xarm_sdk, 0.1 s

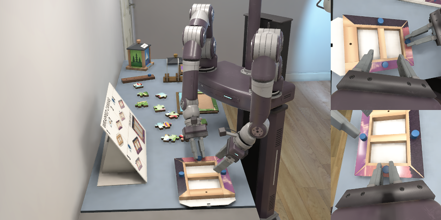R 340 111 839, 25 58 -77, 92 -40 0, 20. L 353 238 878, 31 -53 -79, -74 -65 14, 68. Base. Camera 1219 1126 1692, -52 -74 -43, -81 59 -3
right.set_servo_cartesian([340.3, 111.1, 838.8, -179.7, -39.3, 66.3])
right.set_gripper_position(182)
left.set_servo_cartesian([352.5, 238.4, 877.9, 169.8, -36.5, -42.6])
left.set_gripper_position(611)
base.move(0.0, 0.0, 0.0)

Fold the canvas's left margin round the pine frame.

right.set_servo_cartesian([339.4, 110.0, 830.6, -179.8, -38.6, 66.3])
right.set_gripper_position(0)
left.set_servo_cartesian([386.1, 282.5, 877.7, 166.5, -32.6, -35.8])
left.set_gripper_position(724)
base.move(-0.1, -0.1, 0.0)
